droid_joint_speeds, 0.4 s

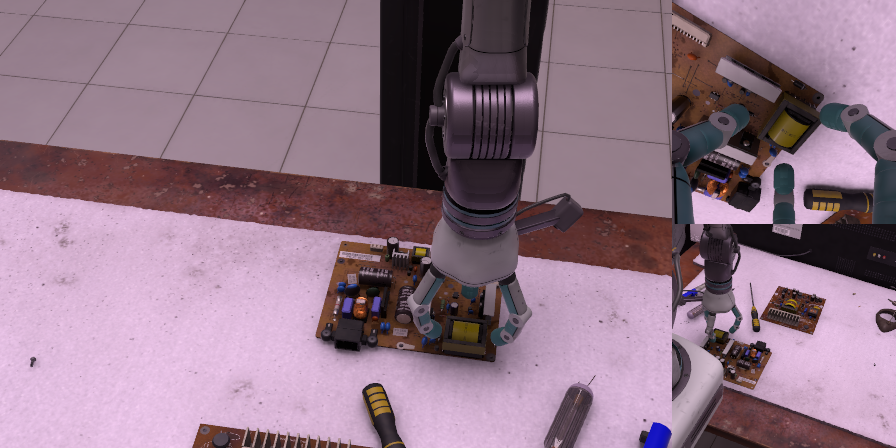R joints -10 67 98 15 7, 426 63 53, -1 0 -100, 100 5 -1, 51, tips 0 -32 123, 28 16 124, -28 16 123. Torso joints 703. Camera 982 82 701, -70 -17 -69, -21 98 -3

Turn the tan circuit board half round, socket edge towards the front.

[0.00, -0.25, 0.11, 0.14, 0.00, 0.57, 0.000, 0.000, 0.000, 0.000, 0.000, 0.000, 0.000, 0.000, 0.000, 0.000]
